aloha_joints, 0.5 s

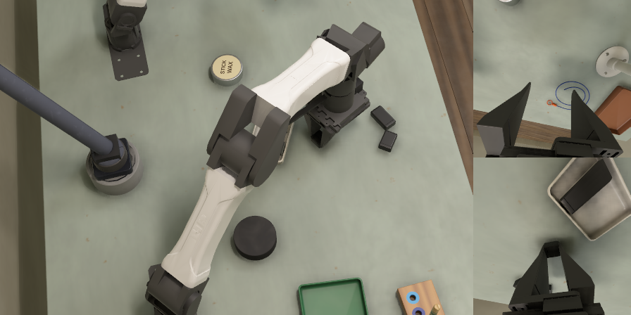R joints 39 47 63 71 90 10, 382 -34 16, -1 -1 -100, -48 88 0, 24. L joints 0 26 72 83 89 3, 398 294 122, -2 -1 -100, -4 100 -1, 75. Camera 177 -701 1324, 3 45 -89, 97 -21 -7
[0.008, 0.458, 1.259, 1.447, 1.562, 0.044, 1.00, 0.674, 0.816, 1.097, 1.236, 1.571, 0.170, 0.32]

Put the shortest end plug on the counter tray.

[0.008, 0.458, 1.259, 1.447, 1.562, 0.044, 1.00, 0.863, 0.708, 1.039, 1.346, 1.570, -0.064, 0.19]
